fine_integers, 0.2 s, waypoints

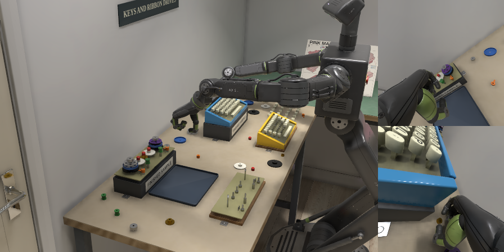R 635 -176 821, 1 0 -100, 51 86 0, 15, tips 17 26 106, 17 68 108, 6 43 74, -10 40 66, -22 39 60. L 523 453 1005, 0 -1 -100, -100 -1 0, 14, tips 17 -26 106, 17 -67 108, 6 -43 74, -10 -40 66, -21 -39 60. Base. Camera -59 1780 1687, 36 -84 -41, -92 -39 0
63462,-17627,82129,8279,30244,33,1515,1699,2554,10632,1709,6817,10827,591,4321,7410,-1021,4014,6643,-2171,3936,5959,52278,45282,100544,22239,-22127,98,1419,1705,-2614,10632,1720,-6739,10751,616,-4326,7424,-996,-4023,6618,-2134,-3927,5979,0,0,0

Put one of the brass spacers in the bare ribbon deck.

63464,-17617,82168,8278,30247,36,1393,1699,2659,10632,1722,6778,10729,589,4325,7423,-1028,4038,6662,-2145,3937,5973,52275,45288,100543,22237,-22123,89,1428,1708,-2592,10641,1672,-6744,10749,615,-4329,7436,-998,-4025,6628,-2105,-3930,5986,4,6,-2
